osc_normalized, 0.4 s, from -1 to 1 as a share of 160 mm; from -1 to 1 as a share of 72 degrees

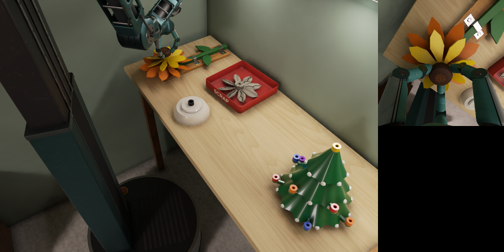R 244 387 113, 0 0 -100, 53 -85 0, 42, tips 0 -29 152, 25 14 151, -26 15 152. Base. Camera 138 -679 805, 11 67 -73, 97 -23 -6

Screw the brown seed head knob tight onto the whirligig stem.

[0.004, -0.001, 0.000, -0.003, 0.004, -0.141, 0.37, 0.000, -0.089, 0.022, 0.104, 0.062, 0.037, -0.110, 0.068, 0.036, 0.000, 0.000, 0.000]
